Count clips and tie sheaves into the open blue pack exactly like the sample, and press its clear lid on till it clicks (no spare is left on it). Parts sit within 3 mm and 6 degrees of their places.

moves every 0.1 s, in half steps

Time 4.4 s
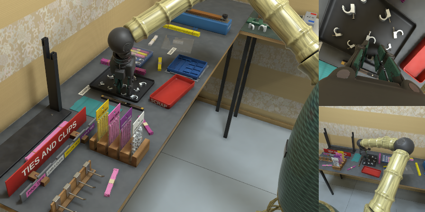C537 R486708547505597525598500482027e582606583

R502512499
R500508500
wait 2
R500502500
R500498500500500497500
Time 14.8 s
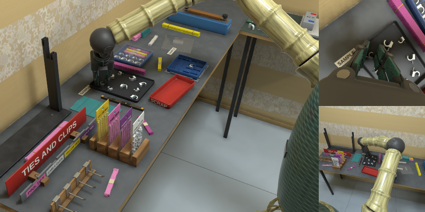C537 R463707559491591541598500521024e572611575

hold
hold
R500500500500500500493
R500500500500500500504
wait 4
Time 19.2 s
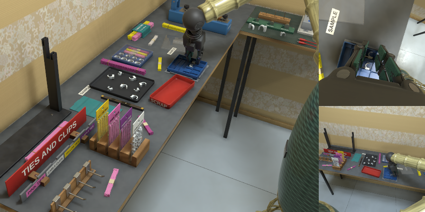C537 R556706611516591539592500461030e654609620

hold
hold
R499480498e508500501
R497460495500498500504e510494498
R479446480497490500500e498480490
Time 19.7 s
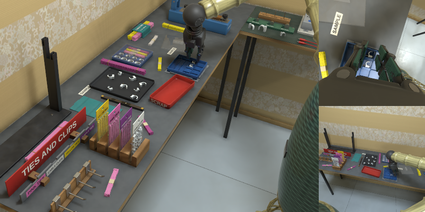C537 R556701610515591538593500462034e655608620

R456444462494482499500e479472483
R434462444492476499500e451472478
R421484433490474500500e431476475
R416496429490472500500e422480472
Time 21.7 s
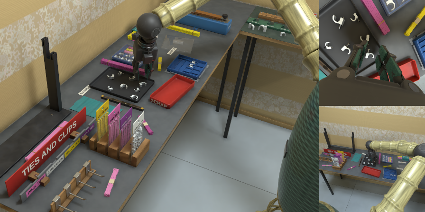C537 R501702565493597524596500528034e606603600

hold
R502510499503498500500
R503520498
R503524498
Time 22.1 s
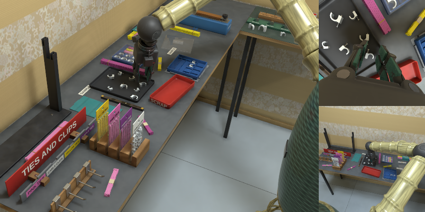C537 R501705565493596525596500529034e605603600

R502520499500498500500
R499512498
R499506498e499508506
hold
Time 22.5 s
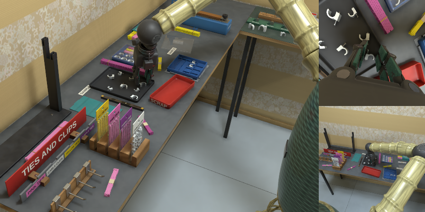C537 R501707565492596525595500530034e604605601

hold
hold
R502500499500500500486
hold
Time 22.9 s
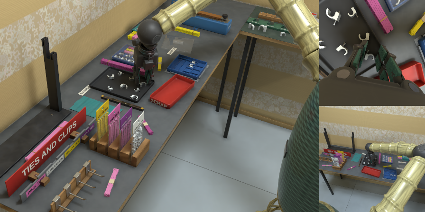C537 R502707565492596525595500530028e605605601

R500500500
hold
hold
R500500500500500500493
R500500500500500500504
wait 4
R500480500
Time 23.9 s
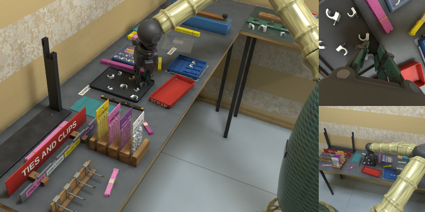C537 R502707565492597525595500530026e605605601

R504458502502498499500
R524442513503486498500e538482510
R544440528507474495500e562486525
R566458546507468493500e581494539
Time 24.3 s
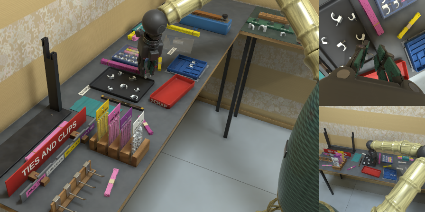C537 R506697568491596527592498539026e613602603

R583478559510466490500e593504545
R590494562510466490500e598514549
R592498562509464489500e600522549
R592500562509464489500e603528546
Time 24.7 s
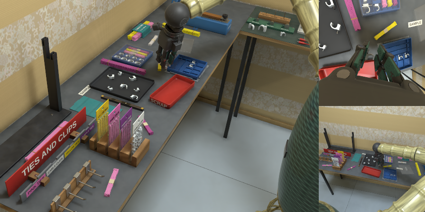C537 R525694581490595531578489562026e635604614

R592500562511466488500e606534543
R592498562511466488500e606542540
R590500562511466488500e610552538
R586506560511468488500e604562534
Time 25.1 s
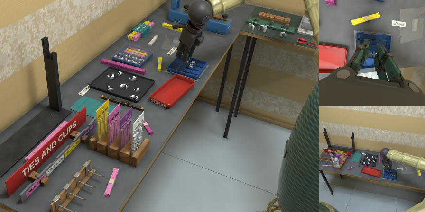C537 R546694595488593535558478579026e659614623

R579512554511470488500
R561524543510474490500
R541534527507480493500
R519534513505488494500
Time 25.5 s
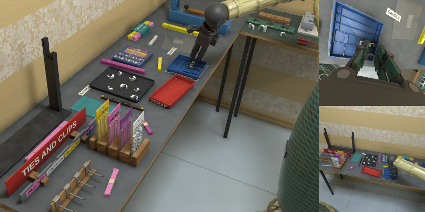C537 R559699604487592538539470587026e676628628

R505524504504492495500
R502512499
hold
hold
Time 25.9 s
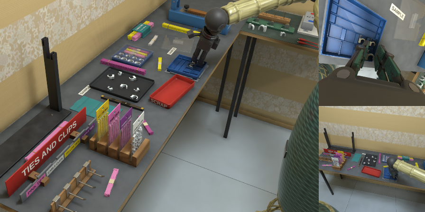C537 R560702604488591539535467588026e676629629

hold
R499506498
R499512498
R500516500499498498500
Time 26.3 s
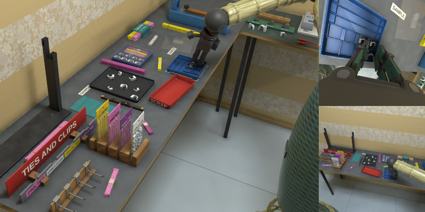C537 R560704604488591539535467588026e676629629

R500514500
R500508500
R500504497500500500510
R500502497500500500506
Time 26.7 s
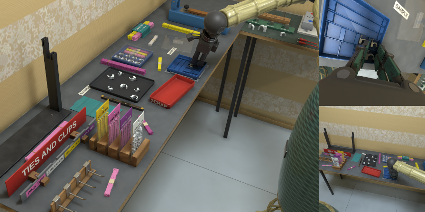C537 R560706605488592538534468588026e675629629

hold
hold
hold
hold
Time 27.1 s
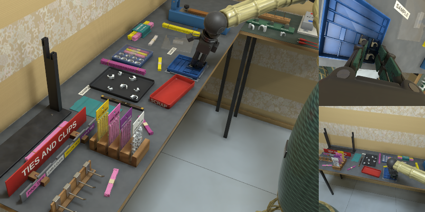C537 R560706605488592538534468588032e675629629

R499476498498502501500e503502500
R492454496497506502500e500490497
R464444484491516504500e469458487
R432448469482526505500
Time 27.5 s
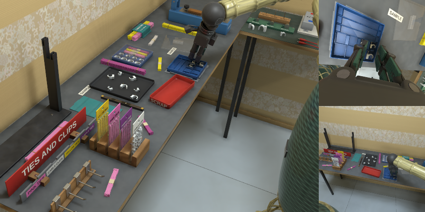C537 R555697602489593534543473586032e673626628

R405466459476534504500
R391488452473538507500
R384500449473538507500e381458469
R382502450473538504500e382474470
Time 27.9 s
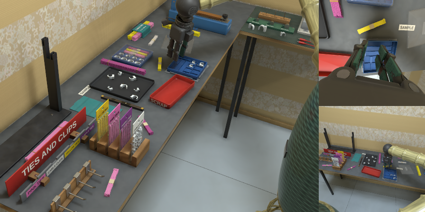C537 R532694593493598518566491574032e650612621

R382500450474540501500e384482466
R382500450474540501500e386490462
R381502449476540500500e388498461
R385500451476540497500e389506460
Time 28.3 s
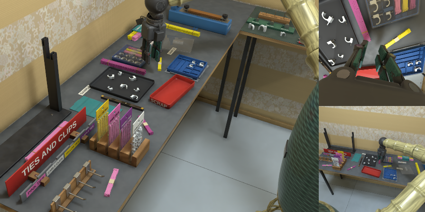C537 R506694582497600501585502552032e624609613

R385500451475540496500e391512456
R384502452477540494500e394518452
R387506454478540493500e395526451
R396510456480536492500e405534454
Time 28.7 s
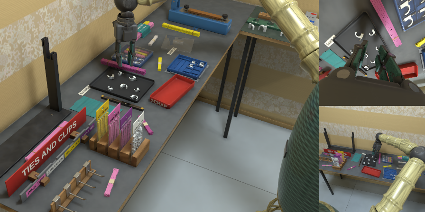C537 R481694572501599484597503524032e600613602

R419522464483530493500
R444532476487524495500
R470532489492518496500
R489526498496510498500
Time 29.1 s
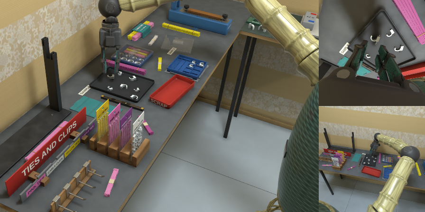C537 R470700568502597475600500508032e586620596

R499514498497504500500
R501504502498502501500
R501500502
hold
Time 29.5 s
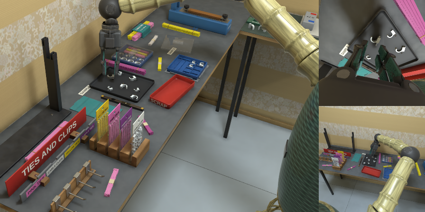C537 R470702568502597474600500507032e586621597

R500502497
R502510499
R501520502500498500500
R501522502
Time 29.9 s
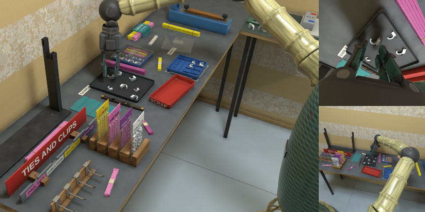C537 R471705568502597474600500508032e586622597

R500520500
R502514499
R502508499
hold
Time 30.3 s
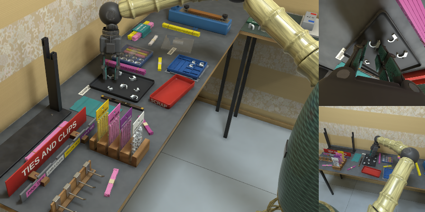C537 R471707568502597474600500508032e585623597

R499500498502500499488
hold
hold
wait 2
R502500499500500500493
